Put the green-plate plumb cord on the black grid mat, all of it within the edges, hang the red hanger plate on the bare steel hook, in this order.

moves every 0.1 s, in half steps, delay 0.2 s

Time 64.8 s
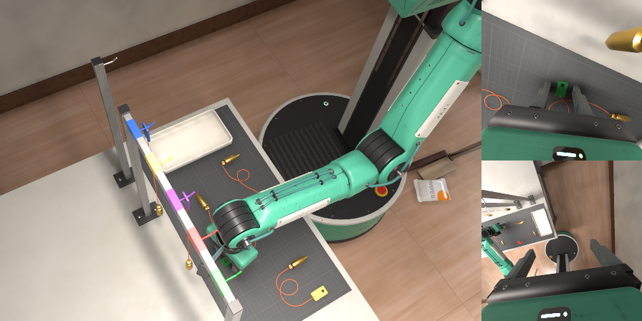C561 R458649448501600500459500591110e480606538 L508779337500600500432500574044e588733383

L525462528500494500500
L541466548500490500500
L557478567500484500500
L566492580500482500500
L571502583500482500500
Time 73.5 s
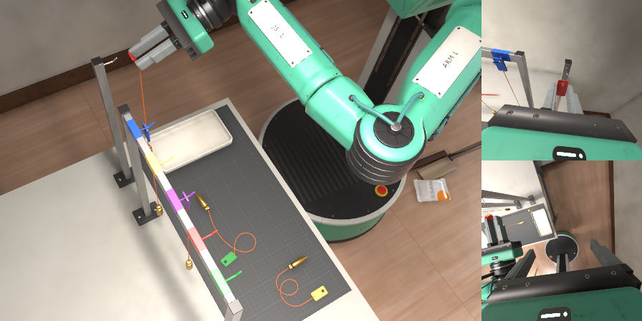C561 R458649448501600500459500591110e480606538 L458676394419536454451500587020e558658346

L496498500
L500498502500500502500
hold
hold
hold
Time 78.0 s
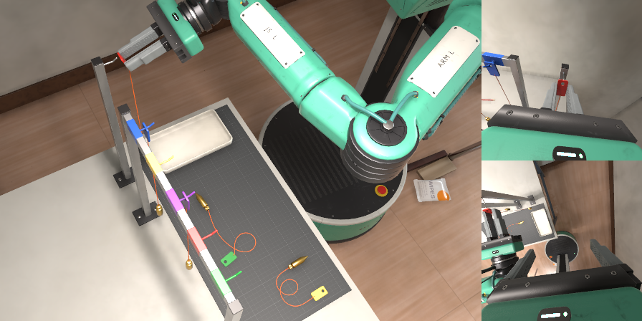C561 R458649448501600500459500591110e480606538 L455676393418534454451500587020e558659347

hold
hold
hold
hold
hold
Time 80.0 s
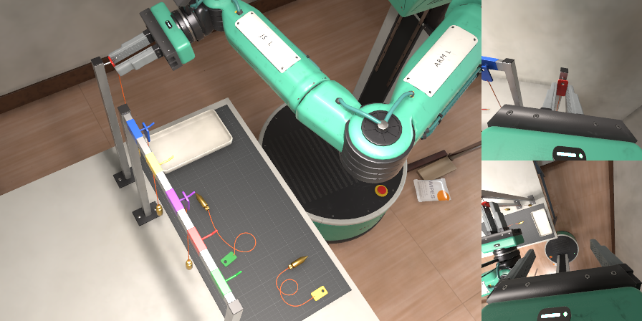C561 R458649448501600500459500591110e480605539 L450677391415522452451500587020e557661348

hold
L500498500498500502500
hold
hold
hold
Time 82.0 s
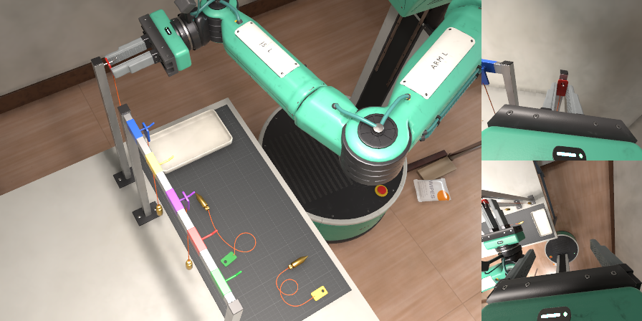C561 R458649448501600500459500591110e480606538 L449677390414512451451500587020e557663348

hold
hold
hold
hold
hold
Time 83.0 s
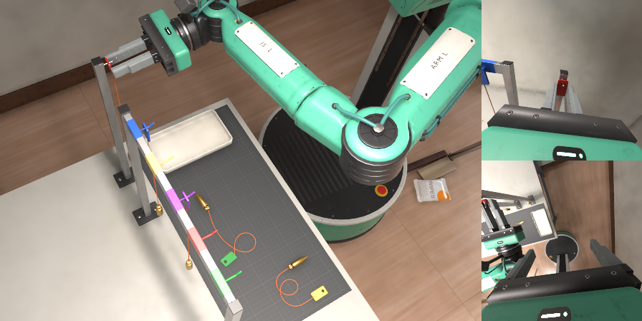C561 R458649448501600500459500591110e480606538 L449677390414512451451500587020e557663348

hold
hold
hold
hold
hold
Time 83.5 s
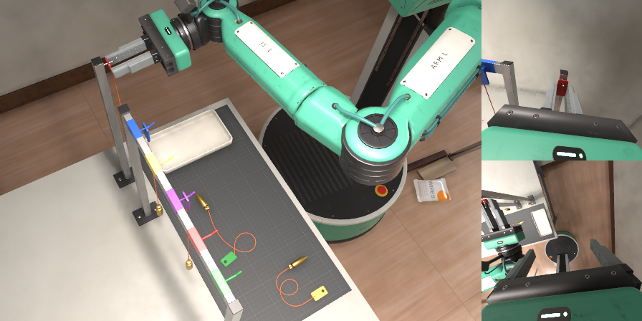C561 R458649448501600500459500591110e480606538 L449677390414512451451500587020e557663348

hold
hold
hold
hold
hold
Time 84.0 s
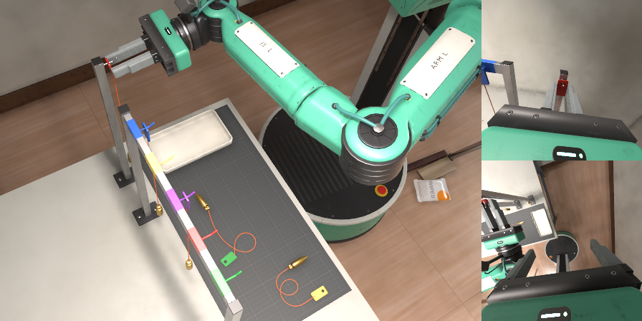C561 R458649448501600500459500591110e480606538 L449677390414512451451500587020e557663348

hold
hold
hold
hold
hold
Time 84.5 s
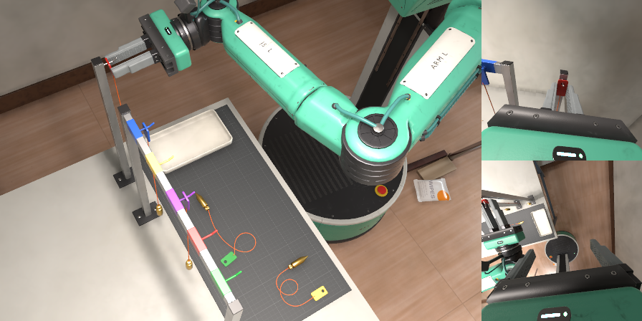C561 R458649448501600500459500591110e480606538 L449677390414512451451500587020e557663348

hold
hold
L502498502500500500540
L502498502500500500540
L504498502500500500538
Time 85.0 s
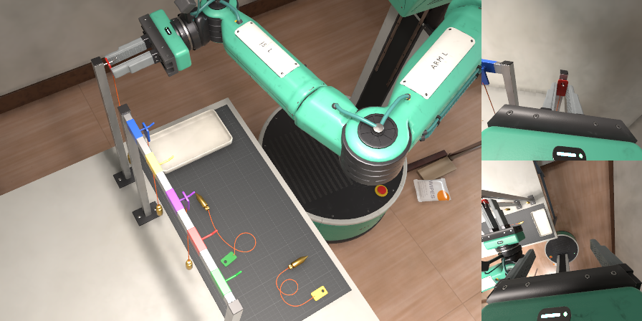C561 R458649448501600500459500591110e480606538 L449677390414512451451500587021e557663348

Le498496500
L502498500
hold
hold
L509498505
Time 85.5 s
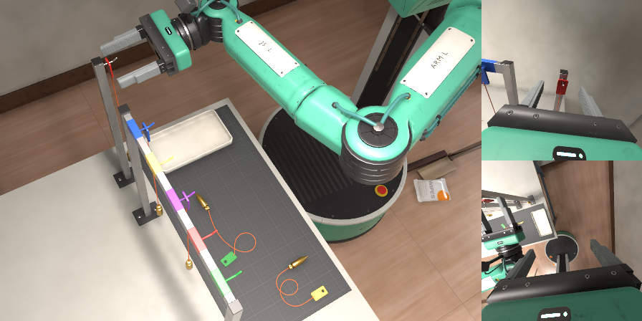C561 R458649448501600500459500591110e480606538 L449678390414512451451500587070e557662348

L517498508
L532498517
L547498524e506502495
L555498529e504502498
L555498531e504506498
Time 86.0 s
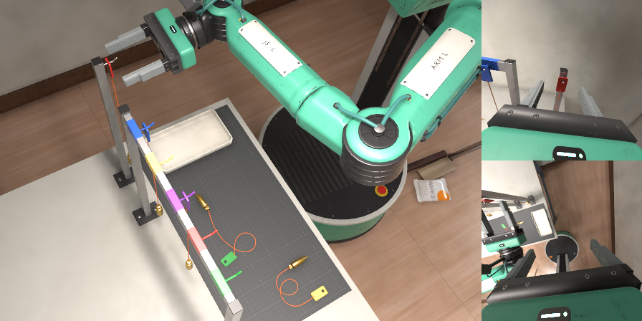C561 R458649448501600500459500591110e480606538 L452678392414512451451500587070e558663347

L543498526e502504498
L528498515
L515498507
hold
L502498502
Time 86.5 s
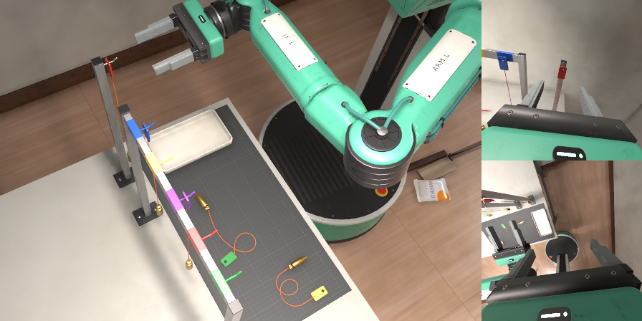C561 R458649448501600500459500591110e480606538 L464677399413512451451500587070e559664347

hold
hold
hold
hold
hold
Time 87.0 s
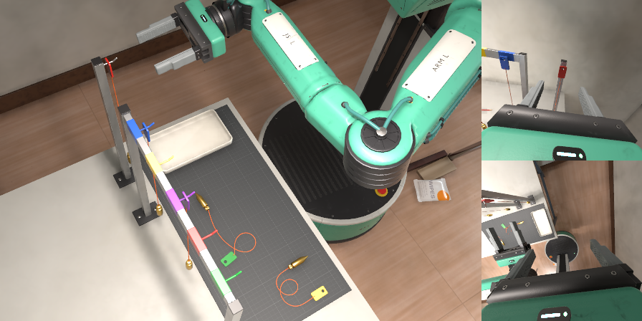C561 R458649448501600500459500591110e480606538 L464677399414512451451500587070e559664347

hold
hold
hold
hold
hold
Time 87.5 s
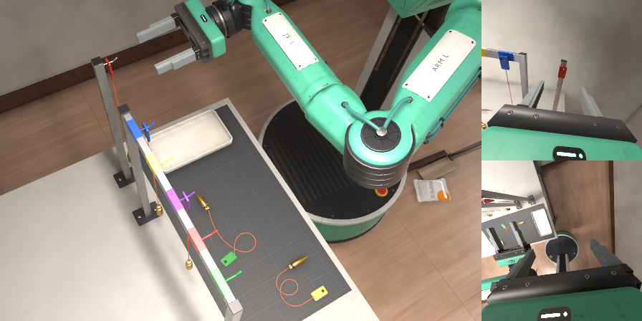C561 R458649448501600500459500591110e480606538 L464677399414512451451500587070e559664347

hold
hold
hold
hold
hold
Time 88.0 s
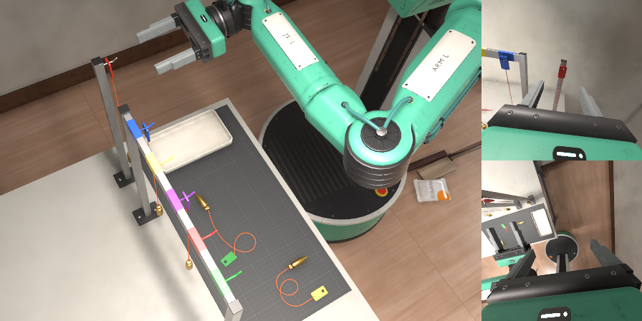C561 R458649448501600500459500591110e480606538 L464677399414512451451500587070e559664347

hold
hold
hold
hold
hold
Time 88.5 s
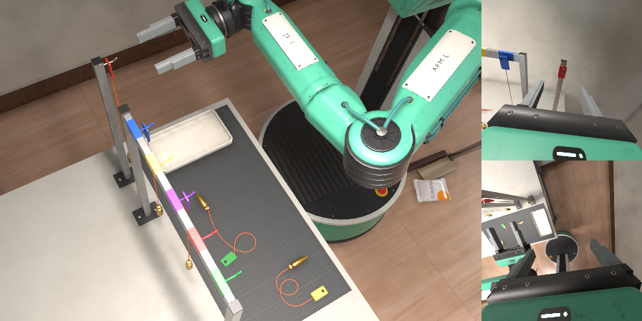C561 R458649448501600500459500591110e480606538 L464677399414512451451500587070e559664347

done
